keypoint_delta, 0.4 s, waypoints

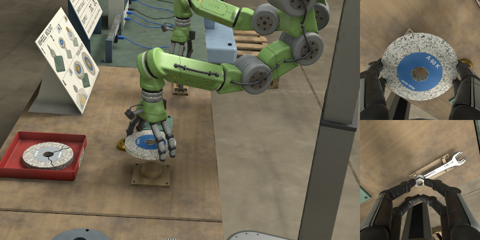R 45 773 2006, 0 100 0, 48 0 88, 14, tips 19 -15 146, 18 16 146, -18 7 142, -18 -4 143. L -42 804 1408, 0 100 0, -66 0 75, 126, tips 19 76 144, 18 -77 144, -18 -77 144, -18 77 144. Base. Camera 895, 3 45 89, 100 -6 0

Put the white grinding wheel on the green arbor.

R500500501506501512493501488t500514494i499475487m500488494r500512494 L480463588504500497498500503t499474506i500545508m500546508r500450507 B500500500
